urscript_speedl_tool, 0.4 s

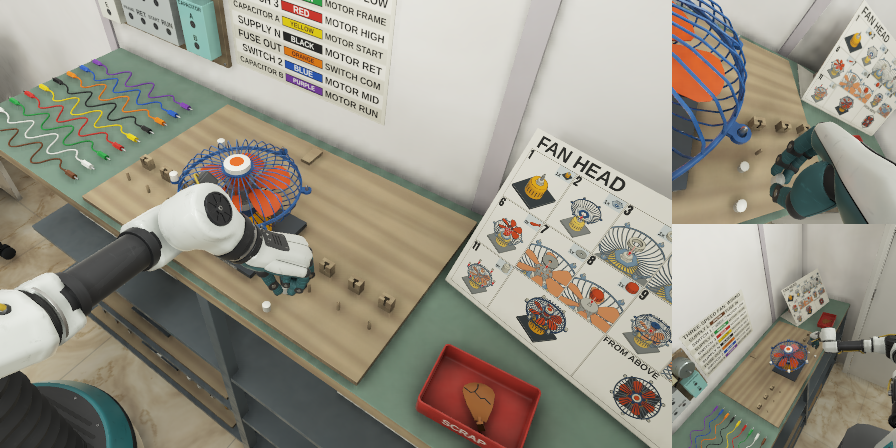R -68 651 486, 1 100 -3, 95 0 32, 5, tips 14 33 124, 23 54 125, 6 52 125, -10 42 56, -22 42 51. Base. Camera 731, 1 72 69, 100 -1 0

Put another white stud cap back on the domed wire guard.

speedl(in_tool([0.112, 0.039, -0.184, -0.02, 0.00, 0.37]), a=5)
rq_move(255)
set_thumb([0.000, 0.000, 0.000])
set_index([0.000, 0.000, 0.000])
set_middle([0.000, 0.000, 0.000])
set_ring([0.000, 0.000, 0.000])
set_little([0.000, 0.000, 0.000])
set_base([0.000, 0.000, 0.000])
